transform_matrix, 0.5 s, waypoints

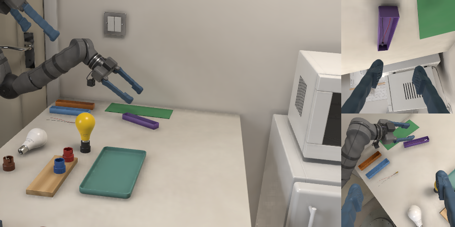R 419 -92 356, 44 52 -73, 75 -66 -3, 124. L 693 125 103, 79 -26 -55, 48 82 30, 52. Camera 744 -1368 597, 6 93 -35, 100 -4 7
right matrix: 0.501 0.747 0.437 0.419 0.534 -0.664 0.524 -0.092 0.681 -0.029 -0.731 0.356; gripper: 0.124
left matrix: -0.379 0.480 0.792 0.693 0.506 0.824 -0.257 0.125 -0.775 0.303 -0.554 0.103; gripper: 0.052

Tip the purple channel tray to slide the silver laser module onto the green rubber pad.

right matrix: 0.501 0.747 0.436 0.419 0.533 -0.664 0.524 -0.092 0.682 -0.030 -0.731 0.356
left matrix: -0.570 0.605 0.557 0.687 0.438 0.797 -0.417 0.122 -0.696 0.006 -0.718 0.070
